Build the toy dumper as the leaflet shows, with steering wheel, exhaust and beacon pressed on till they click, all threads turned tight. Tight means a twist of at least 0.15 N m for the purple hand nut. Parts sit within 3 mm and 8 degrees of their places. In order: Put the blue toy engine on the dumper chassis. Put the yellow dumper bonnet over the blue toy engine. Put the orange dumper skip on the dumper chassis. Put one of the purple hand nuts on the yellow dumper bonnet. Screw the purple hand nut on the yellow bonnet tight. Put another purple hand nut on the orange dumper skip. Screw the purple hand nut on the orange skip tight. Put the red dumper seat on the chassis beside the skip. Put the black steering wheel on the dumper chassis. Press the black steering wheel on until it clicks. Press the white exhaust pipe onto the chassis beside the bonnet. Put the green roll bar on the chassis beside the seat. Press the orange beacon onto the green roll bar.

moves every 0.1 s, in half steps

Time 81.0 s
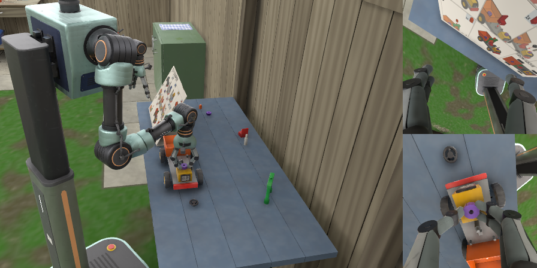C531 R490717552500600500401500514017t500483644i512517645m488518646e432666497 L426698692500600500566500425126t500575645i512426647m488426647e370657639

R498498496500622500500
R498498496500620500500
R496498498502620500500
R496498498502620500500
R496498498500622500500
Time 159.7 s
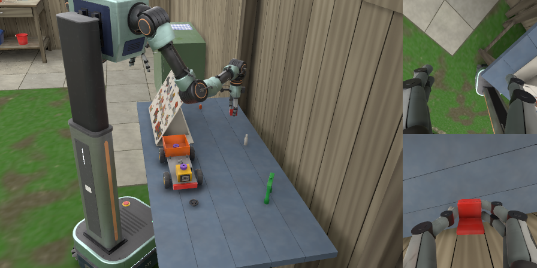C531 R549708660500600500498500600034t500474645i512526646m488525646e497656600 L414698784500600500578500437126t500575645i512426647m488426647e367657721

hold
hold
B499500499
B491501493
B479503482
B464506470
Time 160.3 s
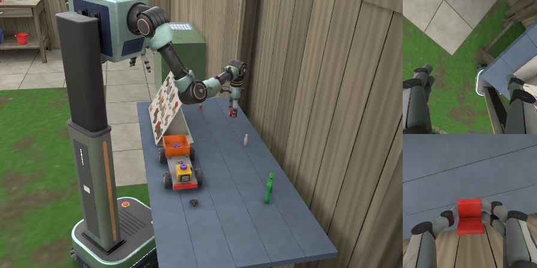C531 R548708656500600500500500600034t500474645i512526646m488525646e493656596 L415699782499600500577500436126t500575645i512426647m488426647e366657719

B452508461
B442510453
B436511448
B433512445
B434512445
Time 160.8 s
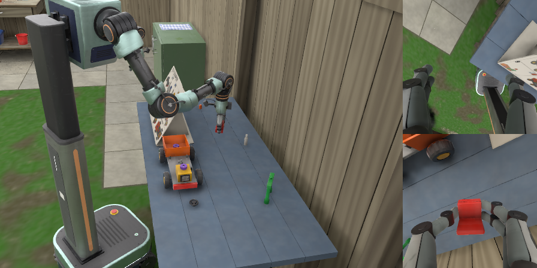C531 R526708611500600500517499599034t500474645i512525646m488525646e464656562 L416698757500600500565500424126t500575645i512426647m488426647e358657705

B439512448
B445510453
B456508463
B466505471
B480503483
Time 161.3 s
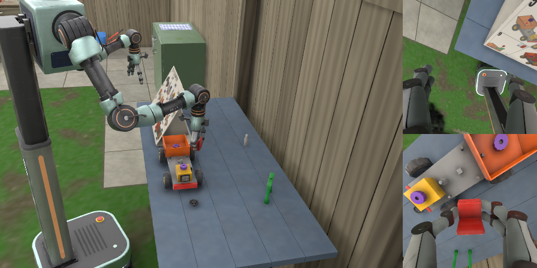C531 R501707575500600501531499595034t500474645i512525646m488525646e432656537 L414697737500600500553500415126t500575645i512426647m488426647e351657694

hold
hold
hold
hold
R494496497
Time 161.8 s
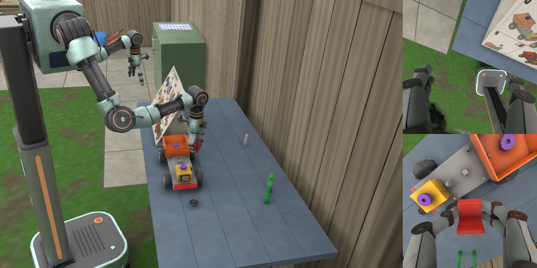C531 R501708574500600500532500595034t500474645i512525646m488525646e430656535 L416698736499600500552500415126t500575645i512426647m488426647e350657693

hold
hold
hold
hold
hold
